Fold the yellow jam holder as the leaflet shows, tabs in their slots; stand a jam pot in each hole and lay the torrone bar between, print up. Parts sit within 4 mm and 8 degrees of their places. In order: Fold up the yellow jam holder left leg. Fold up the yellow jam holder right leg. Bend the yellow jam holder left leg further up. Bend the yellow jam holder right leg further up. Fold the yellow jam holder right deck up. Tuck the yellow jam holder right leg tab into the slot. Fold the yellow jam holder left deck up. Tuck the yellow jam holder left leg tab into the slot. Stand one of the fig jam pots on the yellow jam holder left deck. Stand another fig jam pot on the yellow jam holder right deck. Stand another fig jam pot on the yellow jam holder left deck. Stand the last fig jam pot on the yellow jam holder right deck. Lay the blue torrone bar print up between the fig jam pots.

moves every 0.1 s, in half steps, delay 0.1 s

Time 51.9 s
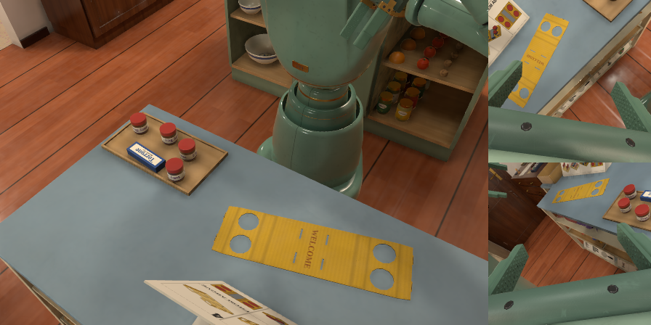C548 R463618516540534415411536472110e442648616 L550614433447578466498539592110e630616427

hold
B502499500
B506497500
B511494500
L498500499 B516492500
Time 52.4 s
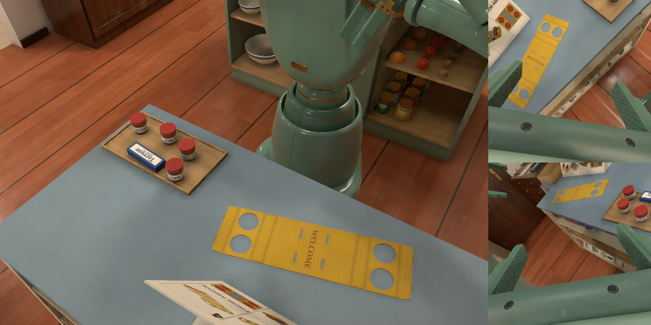C548 R460618515540534415411536472110e439648615 L547614431447577466498539592110e628616426

B521490500
B524488501
B526487501
B527487500
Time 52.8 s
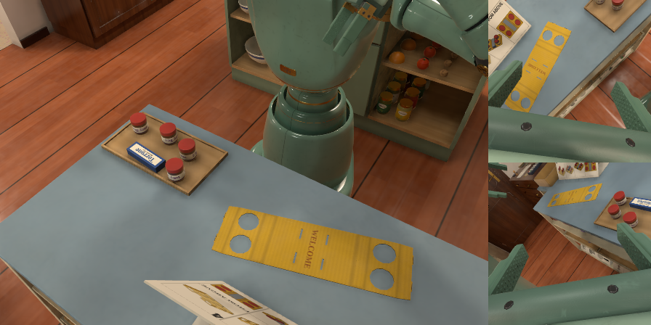C548 R451618510541534415411536472110e429648610 L538614427447578466498539592110e618616421

R502498501 B526487500
B523488500
B520490500
B515493500
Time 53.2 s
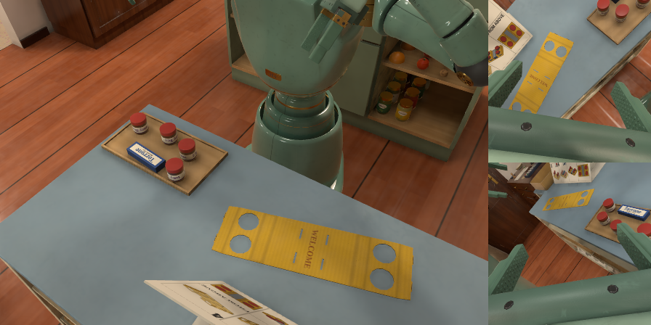C548 R440618505541534415411537472110e418648605 L527614422447578466498539592110e607616417

B510495500
hold
hold
hold
